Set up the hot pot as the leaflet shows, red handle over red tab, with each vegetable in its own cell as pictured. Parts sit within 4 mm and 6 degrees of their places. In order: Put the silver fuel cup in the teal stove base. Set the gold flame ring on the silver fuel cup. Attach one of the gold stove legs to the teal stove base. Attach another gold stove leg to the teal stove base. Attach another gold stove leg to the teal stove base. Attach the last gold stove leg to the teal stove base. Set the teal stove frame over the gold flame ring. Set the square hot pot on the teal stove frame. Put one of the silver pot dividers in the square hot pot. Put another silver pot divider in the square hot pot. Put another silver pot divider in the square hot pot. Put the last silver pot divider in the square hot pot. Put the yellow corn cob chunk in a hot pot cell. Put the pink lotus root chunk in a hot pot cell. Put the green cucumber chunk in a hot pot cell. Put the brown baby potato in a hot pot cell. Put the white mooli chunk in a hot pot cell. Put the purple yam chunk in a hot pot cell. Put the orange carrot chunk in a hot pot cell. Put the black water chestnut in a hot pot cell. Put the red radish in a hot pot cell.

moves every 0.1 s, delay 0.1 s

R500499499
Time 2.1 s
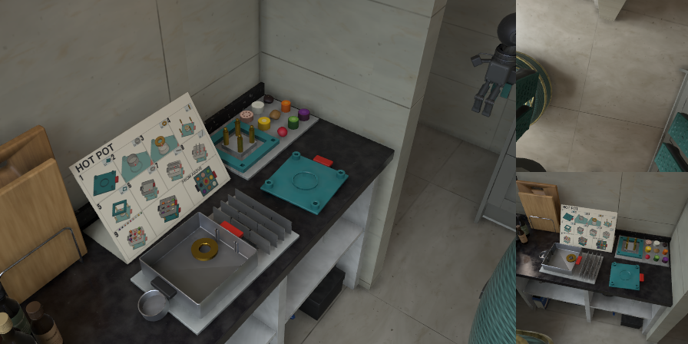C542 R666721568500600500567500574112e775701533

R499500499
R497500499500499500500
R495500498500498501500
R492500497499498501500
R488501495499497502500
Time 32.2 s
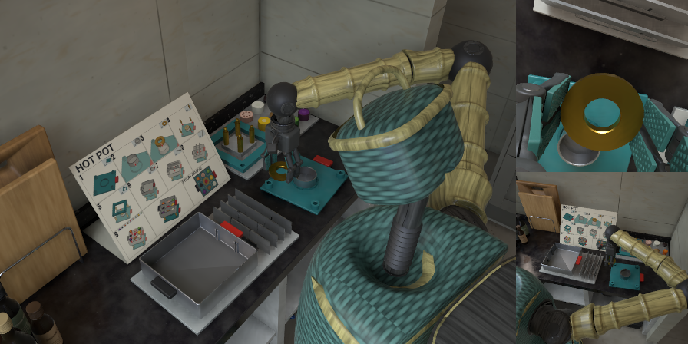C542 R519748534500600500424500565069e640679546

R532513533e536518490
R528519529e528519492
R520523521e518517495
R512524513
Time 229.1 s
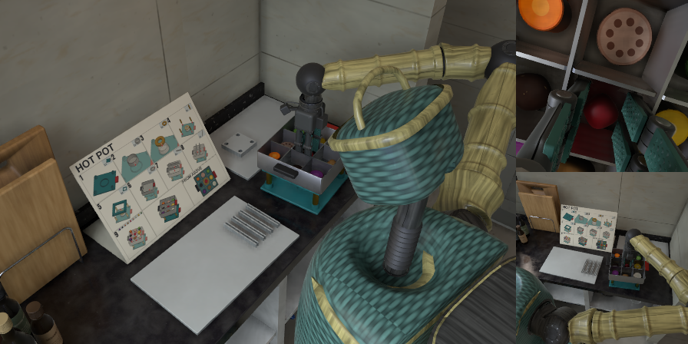C542 R534746550500600499555501583034e653671538

hold
hold
hold
hold
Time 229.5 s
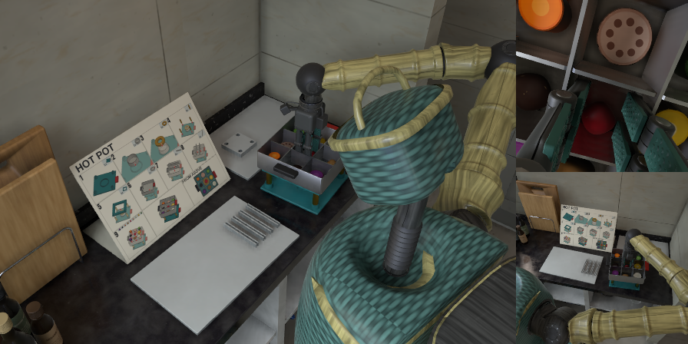C542 R534746550500600499555501583034e653671538

hold
hold
R500490500
R500479500500500500509
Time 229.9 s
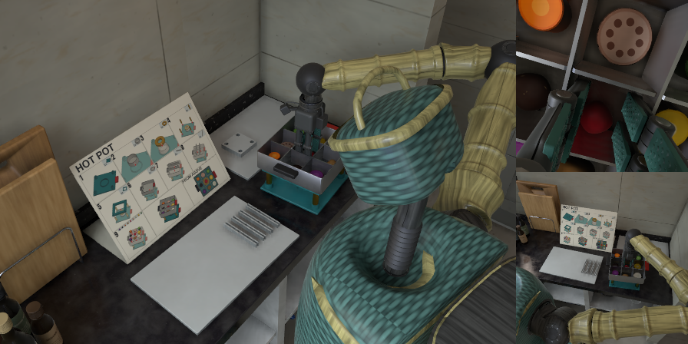C542 R534746550500600499555501583034e653671538

R502467498e505493495
R505460496500500500533e508495494
R511456492e512494491
R516456488500500499535e516495489
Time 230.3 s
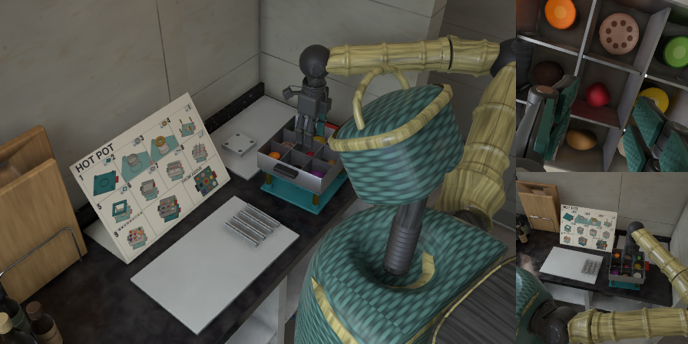C542 R537728548499600499555501583069e657668534

R519458486e517498489
R519462486500500499525e516499490
R516468489
R513475491500500499512
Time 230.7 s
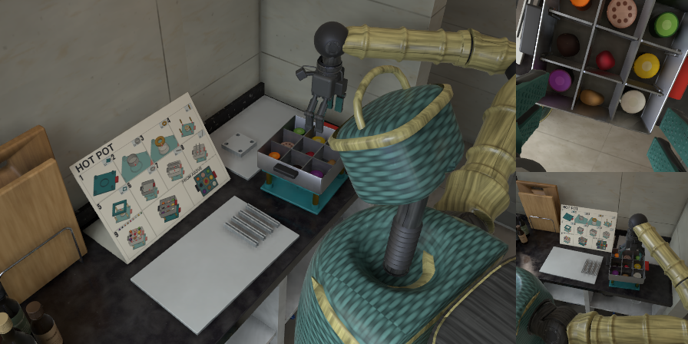C542 R544713543499600500555500583105e663667531

R509482493
R506488495
R503495497
hold
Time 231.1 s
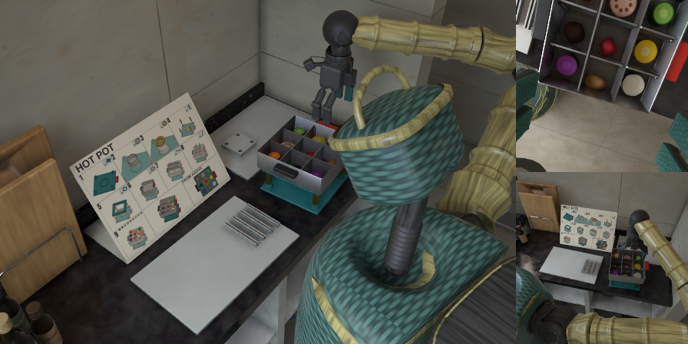C542 R548706541500600500555500583112e666667528

hold
hold
hold
hold
